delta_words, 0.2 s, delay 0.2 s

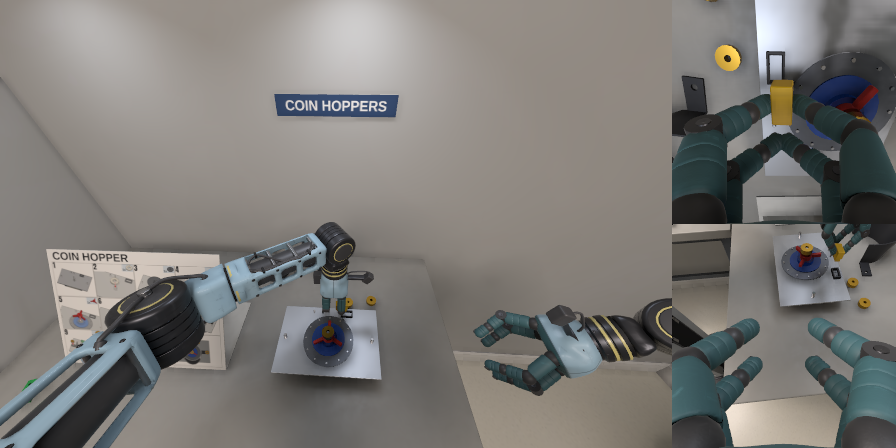R 273 435 179, -77 62 12, 15 0 99, 38, tips 19 -27 131, 19 27 131, -19 27 131, -19 -27 131. L -5 555 349, -1 100 -2, -4 -2 -100, 9, tips 19 11 130, 19 -14 131, -19 -6 129, -19 3 129. Base. Camera 662, 0 63 78, 100 0 0

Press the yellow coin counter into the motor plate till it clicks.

R left 1t500500500i500500500m500501500r500500500 L right 16 down 24 away 10 tipaway 1 cw 1 close 9t500473484i500542468m500536471r500465470 B500500500
